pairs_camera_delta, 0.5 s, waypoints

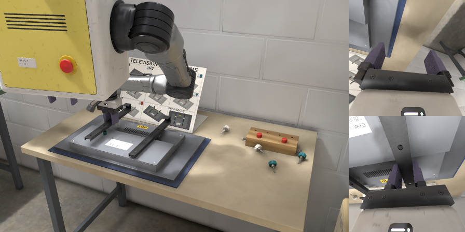R -268 17 1388, 1 89 45, -91 -18 38, 28. L -486 -69 1422, 1 89 45, -97 -10 22, 94. Base. Camera 1531, -1 -89 -45

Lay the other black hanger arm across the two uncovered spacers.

R: position x=+0 y=+19 z=+9 grip=-27 | L: position x=+0 y=+0 z=+0 | base forward=+0 left=+0 turn_left=+0.0
